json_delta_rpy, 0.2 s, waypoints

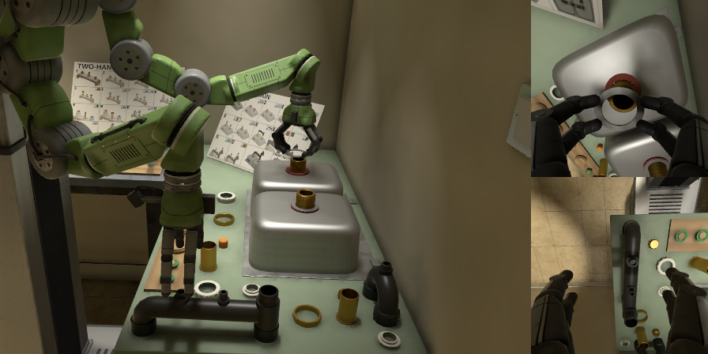R 314 -335 176, 0 0 -100, 0 100 0, 126, tips 18 -74 147, 18 74 147, -18 74 147, -18 -74 147. L 558 249 183, -1 0 -100, 91 -42 0, 49, tips 19 32 133, 18 -33 134, -18 -32 134, -18 32 134. Base. Camera 422 -1030 637, 4 92 -38, 100 -2 5

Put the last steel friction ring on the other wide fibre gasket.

{"right": {"position": {"x": -0.2, "y": -0.1, "z": 0.0}}, "left": {"position": {"x": 10.0, "y": 5.1, "z": -7.4}, "rotation": {"roll": 0.2, "pitch": -0.6, "yaw": 0.1}, "grip": 0.27, "thumb": {"thumb_x": -0.1, "thumb_y": -6.6, "thumb_z": -2.4}, "index": {"index_x": 0.0, "index_y": 11.3, "index_z": -3.6}, "middle": {"middle_x": 0.0, "middle_y": 10.2, "middle_z": -3.6}, "ring": {"ring_x": 0.0, "ring_y": -11.2, "ring_z": -3.7}}, "base": {"forward": -0.1, "left": 0.0, "turn_left": 0.0}}
